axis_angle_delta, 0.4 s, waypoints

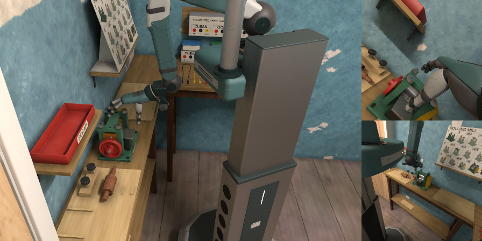R 205 448 186, 14 36 -92, 30 87 38, 96, tips 15 -10 123, 24 104 125, 6 105 125. Base. Camera -797 646 890, 75 -33 -58, -39 -92 2

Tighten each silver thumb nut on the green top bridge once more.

position: -0.2 0.6 0.0; rotation: -0.62 -0.51 0.60 7.2; gripper: 6.0; thumb: 0.0 2.1 0.1; index: 0.0 -2.3 0.1; middle: 0.0 -2.1 0.0
